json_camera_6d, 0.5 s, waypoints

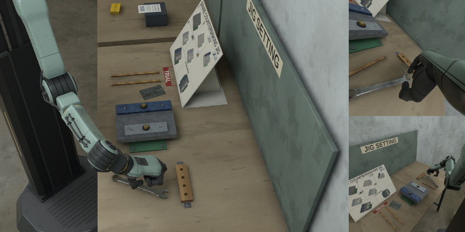R -88 224 1437, 5 71 70, 92 -32 25, 17, tips 22 32 128, 23 84 130, 8 52 90, -13 48 80. Base. Camera 1223, 0 -72 -70
{"arm": {"position": [-0.088, 0.224, 1.437], "rotation": [-0.397, -0.632, 0.665, 0.916, -0.316, 0.247], "gripper": 0.017, "thumb": [0.022, 0.032, 0.128], "index": [0.023, 0.084, 0.130], "middle": [0.008, 0.052, 0.090], "ring": [-0.013, 0.048, 0.080]}, "base": [0.000, 0.000, 0.000]}

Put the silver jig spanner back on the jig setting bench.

{"arm": {"position": [-0.104, 0.226, 1.471], "rotation": [-0.918, -0.279, 0.282, 0.396, -0.679, 0.618], "gripper": 0.011, "thumb": [0.022, 0.038, 0.126], "index": [0.024, 0.076, 0.127], "middle": [0.008, 0.052, 0.086], "ring": [-0.013, 0.048, 0.077]}, "base": [0.000, 0.000, 0.000]}
